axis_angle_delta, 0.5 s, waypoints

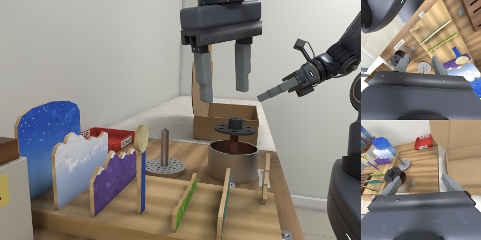R 304 -299 170, 83 27 -48, 18 -96 -23, 110. L 383 58 211, -9 -21 -97, 68 70 -21, 60. Base. Camera 338 478 246, 26 -94 -21, -96 -27 4

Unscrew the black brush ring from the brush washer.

right position: 0.0 0.0 0.0; rotation: -0.51 -0.77 0.38 0.1
left position: 0.1 -5.6 -0.7; rotation: 0.02 -0.11 -0.99 57.7
